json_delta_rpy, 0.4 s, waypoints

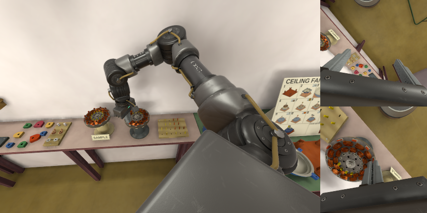R 533 -254 186, 0 0 -100, -30 95 0, 2. L 583 246 498, 0 0 -100, 0 100 0, 110. Base. Head -46 43. Camera 108 -60 693, 51 -53 -68, -72 -69 0

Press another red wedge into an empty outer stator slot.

{"right": {"position": {"x": 0.8, "y": 0.0, "z": -2.0}, "grip": 0.02}, "left": {"position": {"x": -0.1, "y": -0.1, "z": 0.1}}, "base": {"forward": 0.2, "left": 0.0, "turn_left": 0.0}}
